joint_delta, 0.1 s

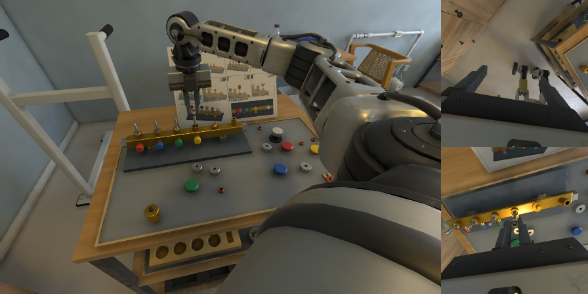R joints 83 57 -74 82 -95 99 -121, 496 -362 964, 0 0 -100, -58 -82 0, 15. L joints -25 125 38 116 122 -83 43, 364 275 1073, 0 0 -100, 0 -100 0, 110. Torso joints 392. Base. Head -47 43. Camera 97 -60 1270, 50 -53 -69, -73 -69 0

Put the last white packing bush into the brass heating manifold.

R501499500498500501495497 B500500500
